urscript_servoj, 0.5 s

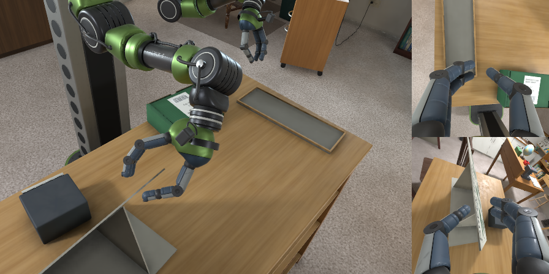R joints 1 46 58 -39 -78 145, 727 -415 280, -25 -82 -51, -89 -1 46, 36, tips 0 -27 145, 12 26 146, -12 26 147. L joints 18 1 121 56 -105 83, 521 230 200, 47 -14 -87, -7 -99 12, 20, tips 0 19 145, 12 -18 147, -12 -18 147. Torso joints 710. Base. Camera 1033 -637 746, -45 58 -68, 73 68 9
servoj([0.0174, 0.8076, 1.0137, -0.6810, -1.3644, 2.5269]) # right
rq_move(183) # right
set_thumb([0.000, -0.027, 0.145]) # right
set_index([0.012, 0.026, 0.146]) # right
set_middle([-0.012, 0.026, 0.147]) # right
servoj([0.3146, 0.0212, 2.1112, 0.9806, -1.8313, 1.4529]) # left
rq_move(214) # left
set_thumb([0.000, 0.019, 0.145]) # left
set_index([0.012, -0.018, 0.147]) # left
set_middle([-0.012, -0.018, 0.147]) # left
set_torso([0.710])
set_base([0.000, 0.000, 0.0000])

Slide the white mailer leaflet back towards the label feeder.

servoj([0.0170, 0.8744, 0.9667, -0.6784, -1.3796, 2.5147]) # right
set_middle([-0.012, 0.025, 0.147]) # right
servoj([0.3147, 0.0209, 2.1120, 0.9808, -1.8317, 1.4533]) # left
set_index([0.012, -0.017, 0.147]) # left
set_base([0.000, 0.000, -0.0001])
